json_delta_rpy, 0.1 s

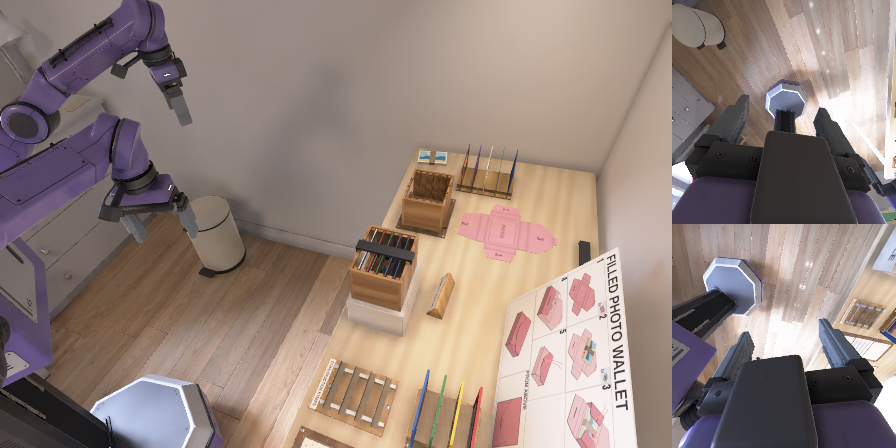R 447 -178 1162, 0 0 -100, 87 -50 0, 94. L 586 131 1240, 0 0 -100, 0 -100 0, 94. Base. Camera 489 -845 1693, 31 64 -70, 85 -52 -9

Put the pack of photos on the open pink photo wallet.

{"base": {"forward": 1.7, "left": 0.0, "turn_left": 0.0}}
